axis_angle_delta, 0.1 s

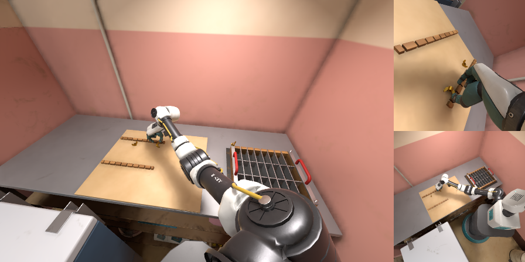R 651 -335 56, 15 -12 -98, 64 77 0, 16, tips 15 25 124, 15 69 125, 6 44 74, -10 40 66, -21 39 60. Base. Head -45 38. Camera 68 -66 630, 53 -56 -64, -71 -70 2

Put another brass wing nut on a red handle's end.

position: 0.0 0.0 -0.4; gripper: 1.6; thumb: 0.0 0.0 0.0; index: 0.0 0.0 0.0; middle: -0.1 0.0 0.0; ring: 0.0 -0.1 0.0; little: 0.0 0.0 -0.1
base: 0.0 0.0 0.0
